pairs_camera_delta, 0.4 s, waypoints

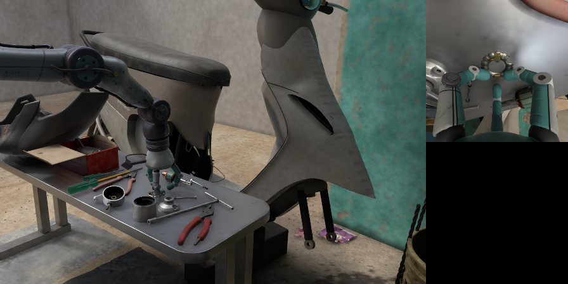R -135 132 1151, 6 93 36, 18 -36 91, 23, tips 0 -19 111, 16 9 111, -16 9 111. Camera 932, 1 -95 -30

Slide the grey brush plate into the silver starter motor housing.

position x=+0 y=+4 z=+1 rotation rx=+0.6 ry=+0.7 rz=-0.1 grip=-9 thumb thumb_x=+0 thumb_y=+6 thumb_z=+0 index index_x=-4 index_y=-2 index_z=+1 middle middle_x=+4 middle_y=-2 middle_z=+1
